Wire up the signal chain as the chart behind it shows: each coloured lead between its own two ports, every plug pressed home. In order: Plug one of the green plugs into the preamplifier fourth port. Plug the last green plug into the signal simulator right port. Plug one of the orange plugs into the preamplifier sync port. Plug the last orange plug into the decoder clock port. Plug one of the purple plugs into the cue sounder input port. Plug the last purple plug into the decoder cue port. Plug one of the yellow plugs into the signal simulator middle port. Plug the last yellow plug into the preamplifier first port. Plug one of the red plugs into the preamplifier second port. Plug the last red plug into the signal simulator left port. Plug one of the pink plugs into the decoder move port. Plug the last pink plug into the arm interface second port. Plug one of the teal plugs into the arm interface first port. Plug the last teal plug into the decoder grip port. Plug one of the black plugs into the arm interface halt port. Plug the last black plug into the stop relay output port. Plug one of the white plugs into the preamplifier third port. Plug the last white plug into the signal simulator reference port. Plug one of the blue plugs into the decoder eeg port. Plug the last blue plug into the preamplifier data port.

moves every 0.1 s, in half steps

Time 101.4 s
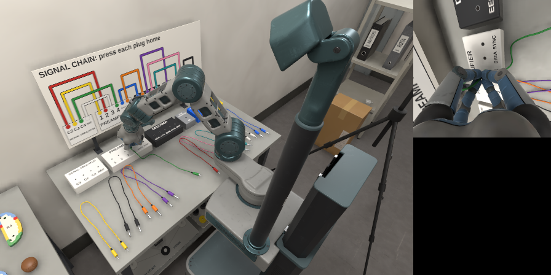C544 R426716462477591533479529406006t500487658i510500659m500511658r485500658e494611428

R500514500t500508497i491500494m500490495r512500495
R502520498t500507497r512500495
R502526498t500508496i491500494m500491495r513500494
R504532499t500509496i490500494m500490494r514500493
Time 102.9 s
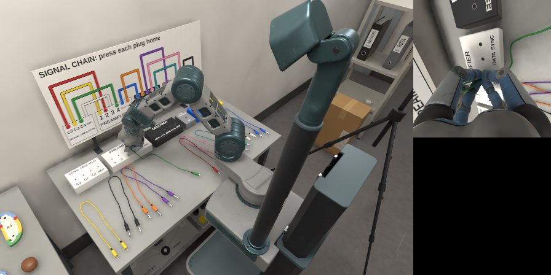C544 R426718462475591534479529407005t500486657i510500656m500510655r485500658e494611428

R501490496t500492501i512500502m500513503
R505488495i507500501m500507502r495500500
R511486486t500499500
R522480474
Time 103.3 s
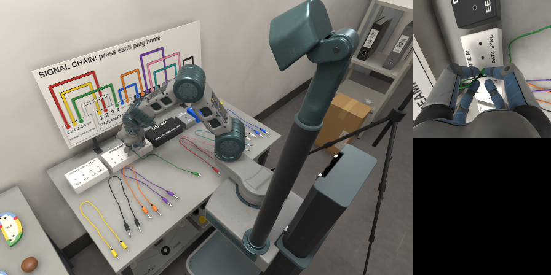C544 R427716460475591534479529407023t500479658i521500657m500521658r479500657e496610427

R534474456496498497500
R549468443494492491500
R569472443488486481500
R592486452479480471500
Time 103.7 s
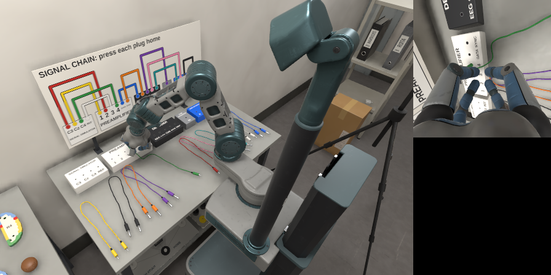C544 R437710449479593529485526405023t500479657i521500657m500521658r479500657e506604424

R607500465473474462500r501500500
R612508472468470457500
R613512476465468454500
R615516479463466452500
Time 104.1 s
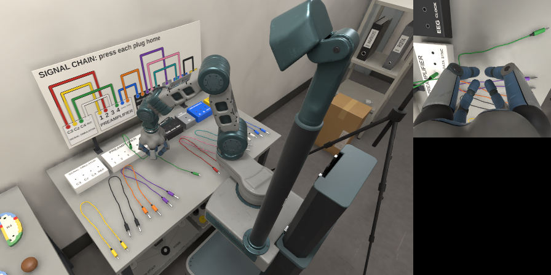C544 R460711442503600507510506401023t500479657i521500657m500521658r480500657e515602429

R615518479465466452500
R611520478467468452500
R609524478470470457500
R603528478473476464500
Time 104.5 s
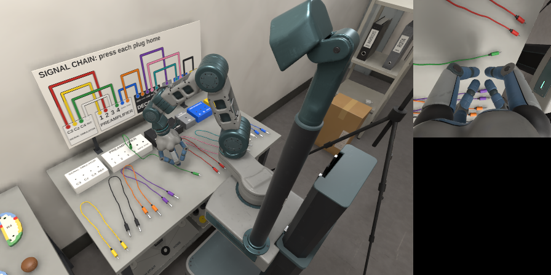C544 R485715436536593489530477407023t500479657i521500657m500521658r480500657e512604434

R590526482481484476500
R568522486489490485500
R545516491493494493500
R522508494
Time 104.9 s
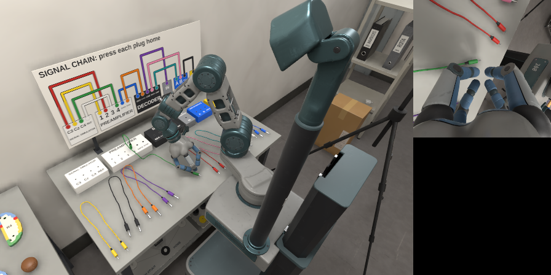C544 R500719433548586484535464413023t500479657i521500657m500521658r480500657e511605436

R506502499
hold
hold
hold
R503518507
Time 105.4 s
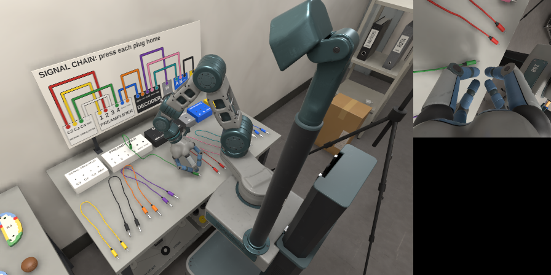C544 R501720433548586483535464414023t500479657i521500657m500521658r480500657e511605436

R505538515500500498500
R506550520
R505550515
R504544509
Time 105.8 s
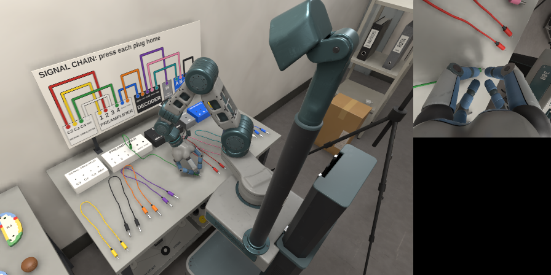C544 R502729436549585483534463414023t500479657i521500657m500521658r480500657e504610439

R501532504
R500518502
R500506500
Rr498500501
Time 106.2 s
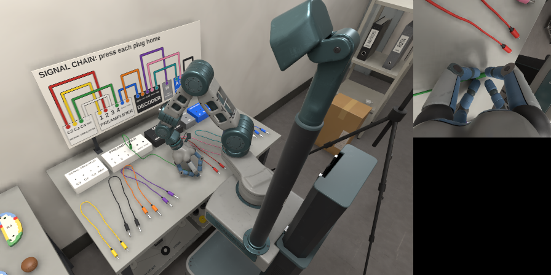C544 R502733437549585483534463414021t500481656i521500657m500521658r481500656e501613440

Rt500501500i495500498m500494498r503500499
Rt500508497i485500493m500484492r513500494
Rt500513493i476500487m500475486r522500488
Rt500513492i480500488m500479487r522500487
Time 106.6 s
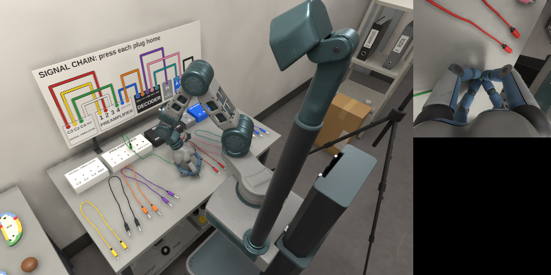C544 R502733437549586484534464413007t500484655i510500653m500509653r485500655e501613440

Rt500511494i487500493m500487493r519500490
Rt500507497i491500495m500491495r512500493
Rt500509495i487500492m500487492r517500490
Rt500517490i476500483m500476483r527500481
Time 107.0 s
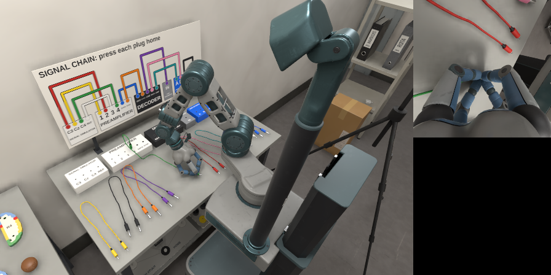C544 R502733437549586483534464413004t500486654i510500653m500509653r487500654e501613440

Rt500522486i470500476m500470476r534500474
Rm500470476r534500473
hold
hold
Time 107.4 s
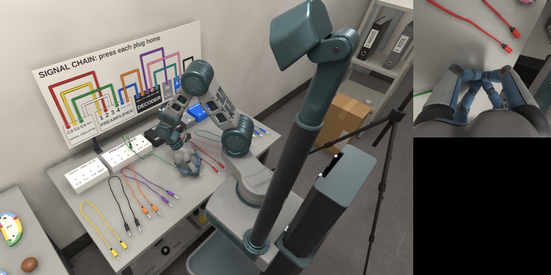C544 R502733437549586483534464413003t500486654i509500652m500508652r487500654e501613440

R494480499502500502500
R482456496503502505500
R462434494506504509500t500517490i476500483m500476483r528500480
R440424492509504516500i477500483m500477483
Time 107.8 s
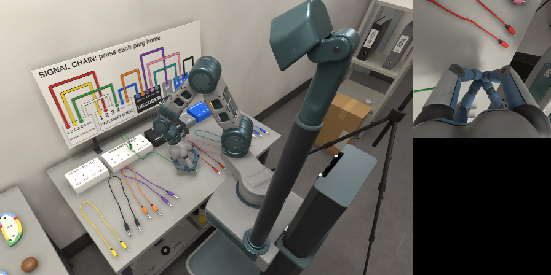C544 R496723436544589486535469412003t500486654i509500652m500508653r487500654e507608437

R422418490516506524500t500519488i474500480m500474480r531500477
R413416488518508530500t500522486i471500476m500470476r534500473
R407416485521510535500
R405416484523510537500m500471476
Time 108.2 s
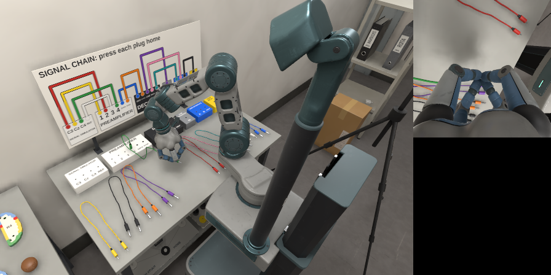C544 R477706434522598497534490407003t500486654i509500652m500508652r487500654e520600430

R405416484524512542500
R407416485526512544500
R407418487528512545500
R405418484529512547500
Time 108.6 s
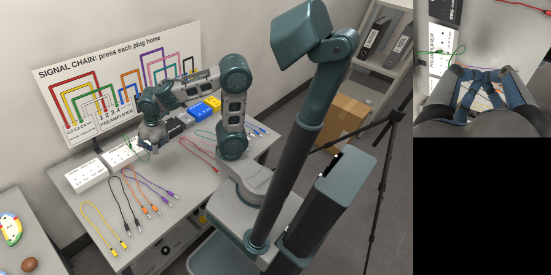C544 R457689432491598515525517405003t500486654i509500652m500508652r487500654e529598424

R405420484529514547500
R407420485531514547500
R405420486531512547500
R403424486529512547500
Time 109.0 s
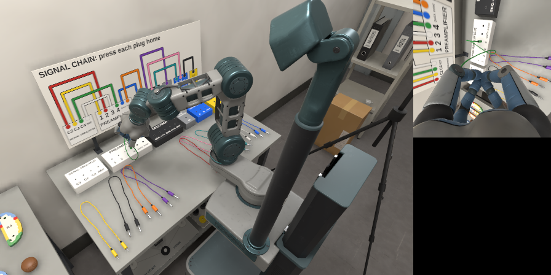C544 R436671429462585537506542409003t500486654i509500652m500508652r487500654e527598418

R396436489528512545500
R387450491528512543500
R378470495528510541500
R376488499525510538500
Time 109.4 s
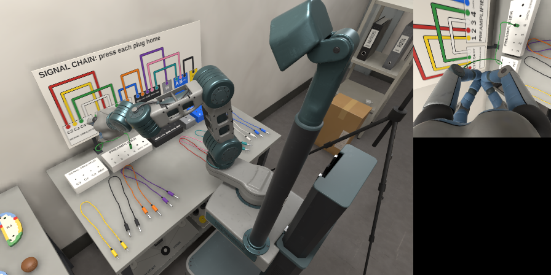C544 R412662428444563554484556419003t500486654i509500652m500508652r487500654e512599408

R375504503521510535500
R379522502518508530500e390554449
R404558499514504521500
R435594499509502514500
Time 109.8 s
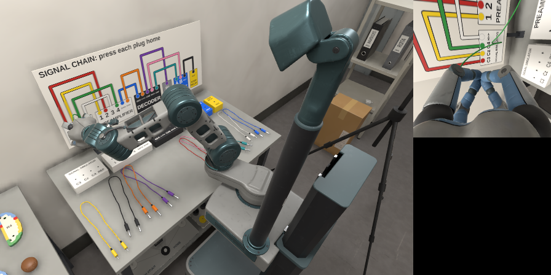C544 R389669429438546563470560426003t500486654i509500652m500508652r487500654e491609397

R470618496
R496628491
R510630490
R515628489
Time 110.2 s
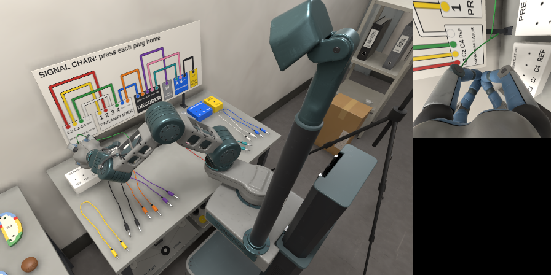C544 R388695427437544564468561427003t500486654i509500652m500508652r487500654e479621391

R515618487
R515602485
R513580488
R507558495t500520488i473500479m500473479r531500476
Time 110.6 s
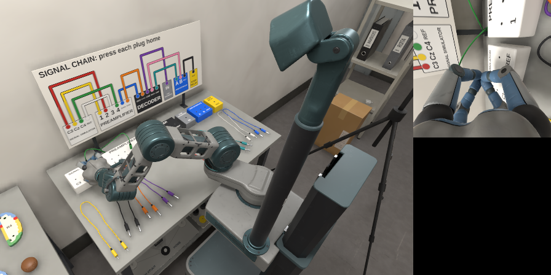C544 R391715424437544564468561427003t500486654i509500652m500508652r487500654e472633384

R504534501t500515492i480500486m500480486r525500483
R502518500t500510495i487500492m500487492r517500490
R500510498t500507496i491500494m500491494r514500492
R500510500i490500494m500490494
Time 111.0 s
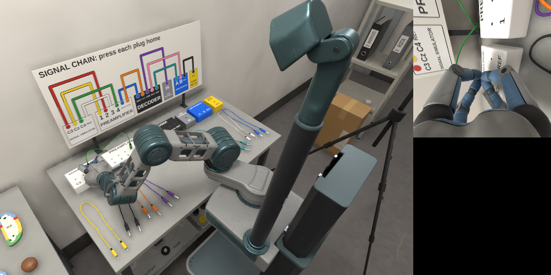C544 R391719424437544564468561427004t500486654i510500653m500509653r487500655e470637383

R500512500
R500510500
R500506500
Rt500511495i485500491m500485491r518500489
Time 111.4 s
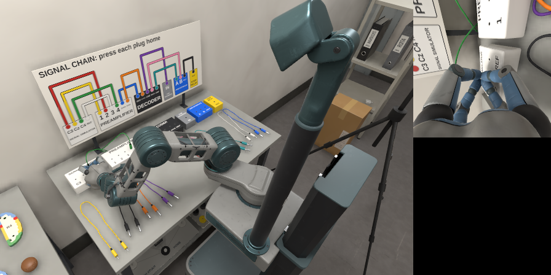C544 R391720424437543564468561427004t500486654i510500653m500509653r487500655e469638383

Rt500513493i482500488m500482488r522500486
R500504500t500516491i478500485m500478484r526500482
Rt500519488i475500481m500475480r530500478
R500506500t500522485i470500475m500470475r534500472
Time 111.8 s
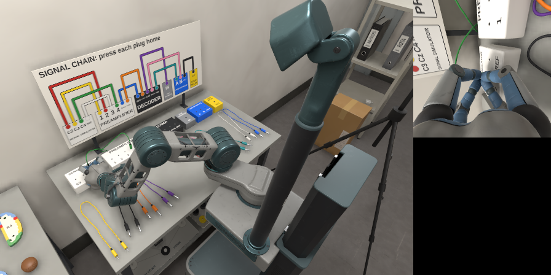C544 R391720424437543564468561427003t500486654i509500652m500508652r487500655e469638383

R500510500i470500476
R502516498m500471476
R502516498
Rt500520487i474500479m500474479r531500476
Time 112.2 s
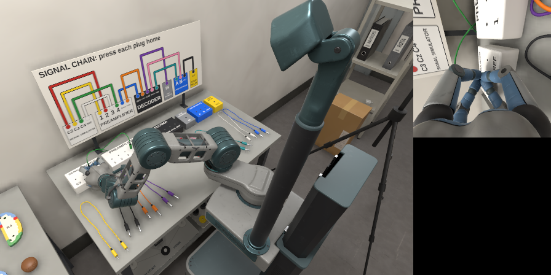C544 R391721424436543564468561428003t500486654i509500652m500508652r487500655e469639382

Rt500510495i487500492m500488492r518500489
R500506498t500498501i505500502m500506502r499500500
R500500498t500493503i511500505m500512505r492500503
R499488504490500488500t500493503i511500504r492500503
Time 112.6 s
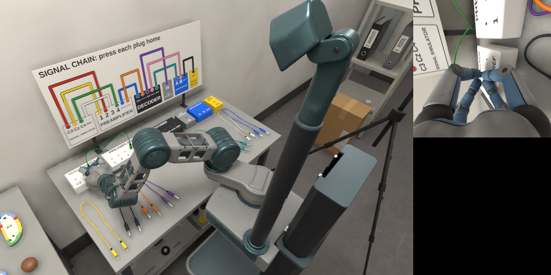C544 R391721424437544564469561427015t500482656i513500654m500516655r483500656e469639382

R496478509474498470500t500493503i511500505r493500503
R493472513460498457500t500498501i507500503r497500501
R492474511457496452500i502500501
R488478508455496452500t500506500i494500500m500496501r505500500
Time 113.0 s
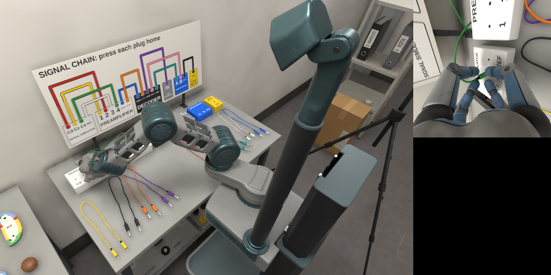C544 R390718425454576547486546412022t500479658i522500658m500520657r479500658e473625396

R488482510455496452500m500495500
R492484511465496462500t500506500i494500500m500495500r505500500
R497492505481498482500t500506500i494500500m500494500r506500500
R498498498493498494500t500506500i494500500m500495500r506500500
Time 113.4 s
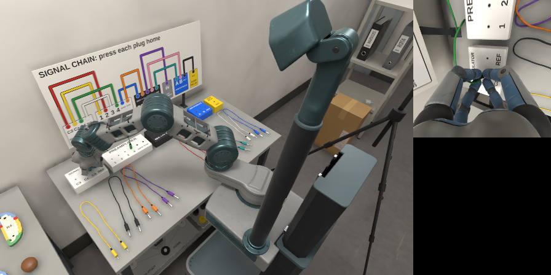C544 R389716426471591530495530405008t500487658i514500658m500513658r485500658e472624406

R500502500t500506500i494500500m500494500r506500500
Rt500501499i493500499m500494499r500500499
Ri492500499m500498499r500500499
R500508500t500514492i482500489m500482489r519500489
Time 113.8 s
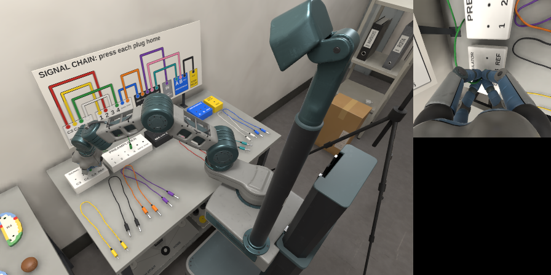C544 R389716426471591529496529404004t500487658i510500659m500511658r485500658e472624406

R500512500t500515493i482500488r521500489
R502518498t500510496i489500492m500489494r515500493
R502526498t500510495i491500494r516500492
R502532498t500511495i489500494m500488494r517500492
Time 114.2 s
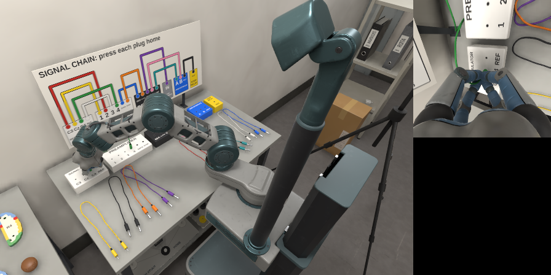C544 R390716426470591529495529404000t500489658i507500656m500508656r487500658e472624406

R502540498t500512494i487500493m500487493r518500491
R504542501t500513494i487500493m500486492r519500490
R504542501t500513493i485500492m500485491r521500489
Rt500514493i484500491m500483491r522500488
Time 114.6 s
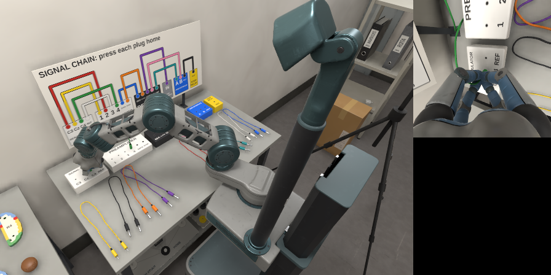C544 R390716426469590529495529405000t500490658i507500656m500508656r486500659e472624406

Rt500515492i484500490m500483490r523500487
Ri483500490m500481489r524500486
Rt500516491i481500489m500480488r525500485
R502540498t500517490i481500488m500479487r526500484
R505540497i480500487m500478486r527500483
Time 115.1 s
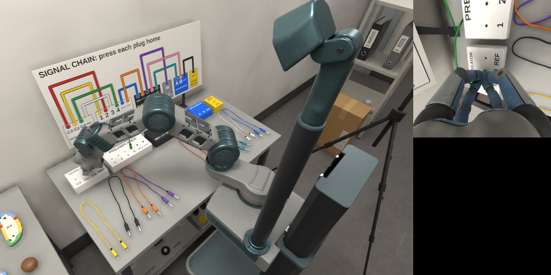C544 R390717426469590530494529405000t500490658i506500655m500509656r487500658e472625406

R501540496t500518489i478500486m500477485r528500482
R499540496t500519489i477500485m500475484r529500481
R496540499m500475483r530500480
R496540501t500520488i476500484m500474483r531500480
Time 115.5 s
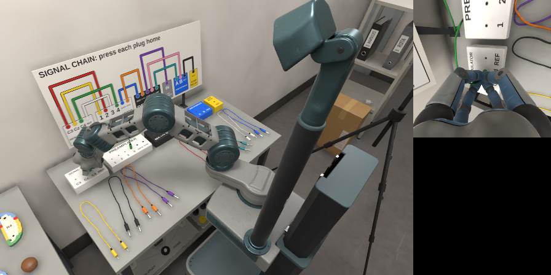C544 R390717426470591529494529405000t500490658i506500655m500509656r487500658e471625406

R499540504t500521487i475500482m500473481r532500478
R504540503i474500482m500471480r533500478
R506540501t500522486i474500481m500471479r534500476
R505540497t500523485i473500480m500470478r535500475
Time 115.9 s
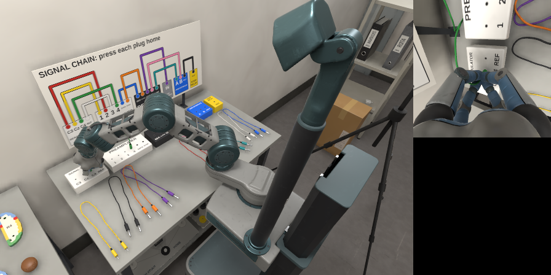C544 R390717426469591529495529404000t500490657i506500655m500509656r487500658e472624406

R502540498i472500479m500469477r536500474
R500540498t500524484i471500478m500468476r537500473
Ri470500477m500467475r538500472
Rt500525483i469500476m500465473r539500471
Rt500526483i468500475m500464472r540500470
Rt500526482i467500474m500463471r540500469
Rt500527482i466500473m500462470r541500468
R500534500t500527481i466500472m500461469r542500467
R502522502t500528480i465500470m500461467r543500465
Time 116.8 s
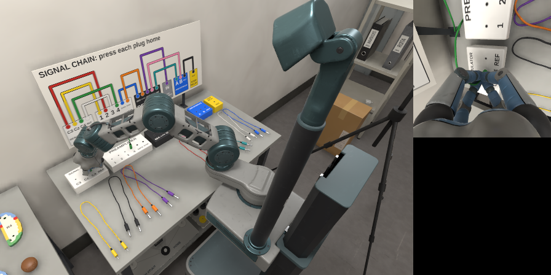C544 R390717426470591529495529404000t500491657i506500655m500510657r487500658e472625406

R502518502
R504524503t500529479i463500468m500459465r544500463
R504530503
R504538503
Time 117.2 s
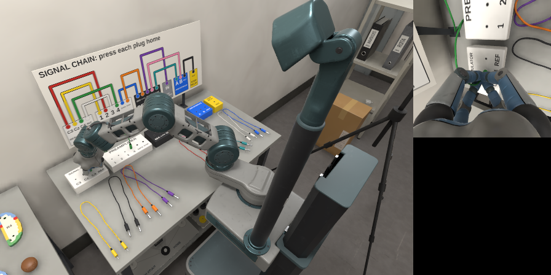C544 R390717426470591529495529404000t500491657i506500655m500510657r487500658e472624406

R502540502
hold
hold
hold
R502516500500500498500t500525482i467500473m500463470r540500468
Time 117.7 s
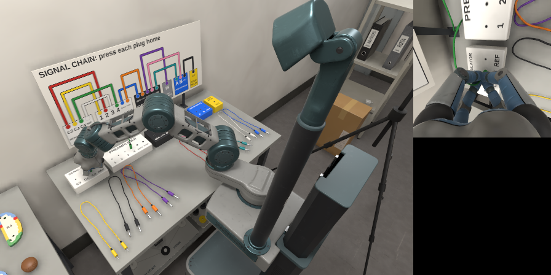C544 R390717426470591529495529404000t500491657i506500655m500510657r487500658e472625406

R500502498500500500500t500511491i484500488m500480485r523500483
R500496498t500494499i507500500m500503498r500500496
R500494498t500488501i515500503m500511501r491500500
R503488496t500487502i514500503m500510501r491500500
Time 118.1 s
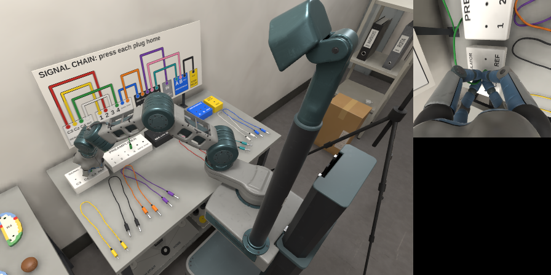C544 R390717426470591529495529404010t500485656i512500655m500514656r485500656e472624406

R510484492r491500501
R520482482t500498500r497500500
R535478470
R554470456495500493500r501500500
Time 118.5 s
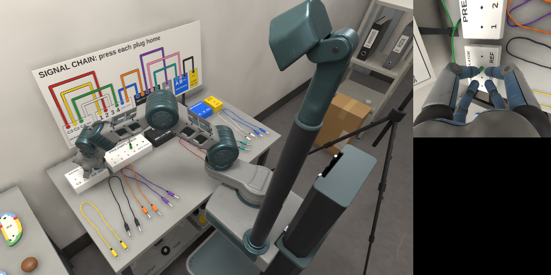C544 R394713422469591529495529404025t500477657i521500657m500521657r477500657e476619405

R570468449489500485500t500501500e546466503
R589480453478498477500e549466520
R606496461470498469500e544468534
R613506466465498462500
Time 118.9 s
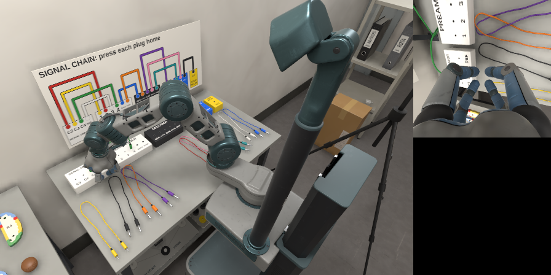C544 R412709412483597516499516401024t500478657i521500658m500521657r478500657e487612408

R614512471462498457500
R615516475458496455500
R615518475457496452500
R615520475458498455500
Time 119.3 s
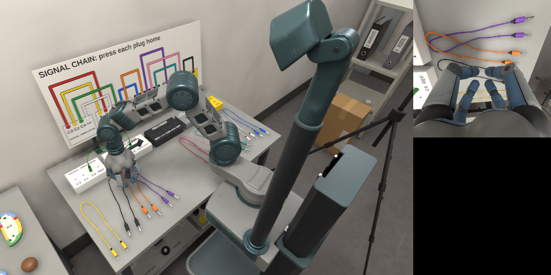C544 R437712405513599489502488401024t500478657i521500658m500521657r478500657e490610417

R615524475460498457500
R609526476465498464500
R601528478472498470500
R582526480480498479500
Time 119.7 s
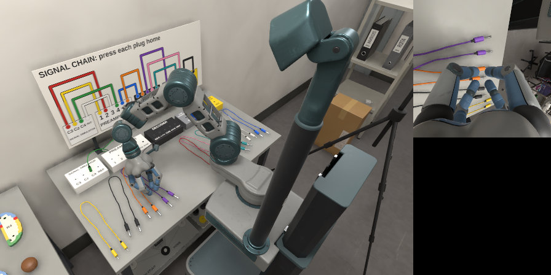C544 R461717399537587467497466406024t500478657i521500658m500521657r478500657e488613424

R561522484488500487500
R534512493495500495500
R513504499
R502502500
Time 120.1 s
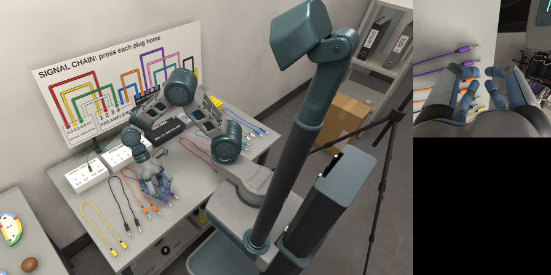C544 R469719396541583463496461408024t500478657i521500658m500521657r478500657e488613426

hold
hold
hold
R505518505
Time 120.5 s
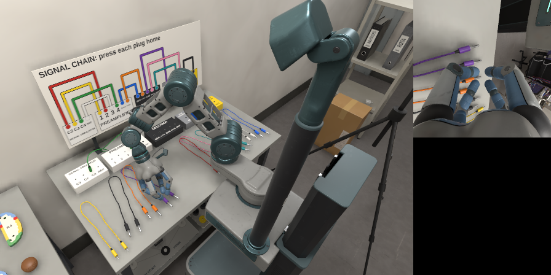C544 R469720397541583463496461408024t500478657i521500658m500521657r478500657e488613426

R512536511
R513548515
R512550513
R507544507500500500500
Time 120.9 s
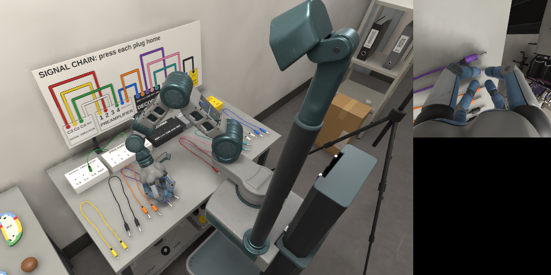C544 R472730399542583462496460408024t500478657i521500658m500521657r478500657e485617428

R504534503
R500518502
hold
R500504500i495500500m500495500
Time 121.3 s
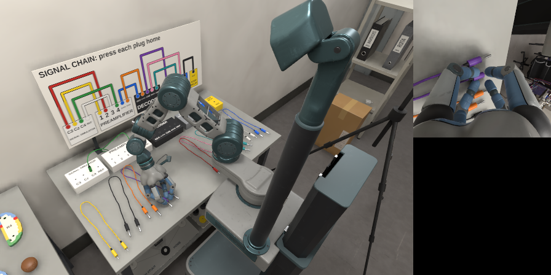C544 R472733399542583462496460408023t500480657i521500658m500521657r480500657e483620428

hold
Ri495500500m500495500
Ri495500500m500495500
Ri495500500m500495500
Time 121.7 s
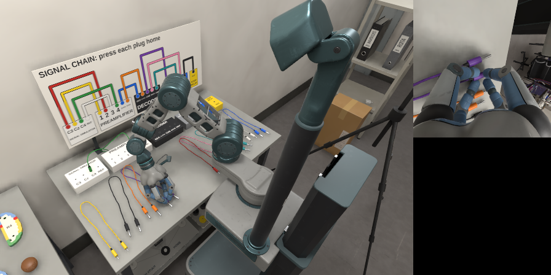C544 R472733399541583462496460408016t500480657i515500658m500515658r480500657e483619428

Ri495500500m500495500
Ri495500500m500495500
Ri494500500m500495500
Ri494500500m500494500
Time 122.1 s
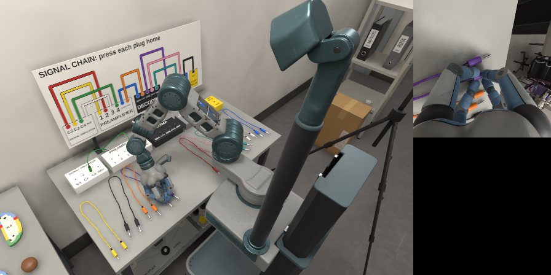C544 R472733399541583462496461408012t500480657i511500659m500511659r480500657e483619428

Rt500504499i491500495m500491495r506500498
Rt500515492i475500482m500475482r523500487
Rt500524485i462500467m500462468r536500475
Rt500525483i460500464m500460464r538500471
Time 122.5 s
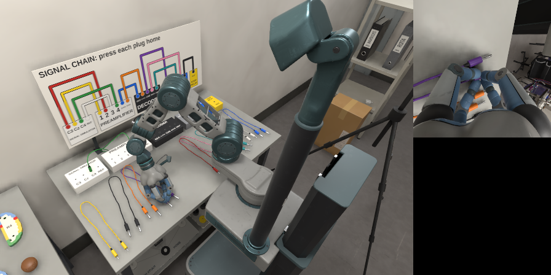C544 R472733399541583462496461408006t500484655i508500657m500508657r483500655e483620428

Rt500522486i463500468m500463469r534500475
Rt500516491i470500477m500470477r527500483
Rt500514492i471500478m500471478r523500485
Rt500515491i469500476m500469476r525500483
Rt500516491i468500475r526500482
Rt500517490i467500474m500468474r527500481
Ri466500473m500467474r528500481
Rt500518489i466500472m500466472r529500480
R500500500t500519489i465500471m500465471r530500479
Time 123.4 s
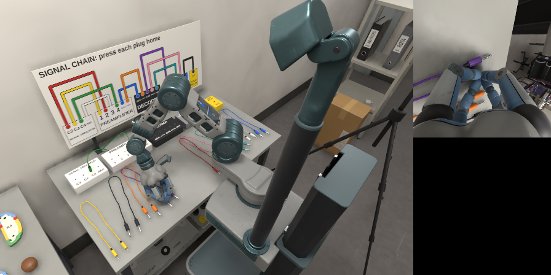C544 R472733399541583462496461408004t500485654i508500657m500508657r485500654e483620428

R496482501t500520488i464500470m500464470r531500478
R485466503500502500500t500518489i465500472m500466472r529500479
R460468506500504500500t500514492i471500478m500471478r524500484
R437480509500508500500t500516491i469500476m500469476r526500483
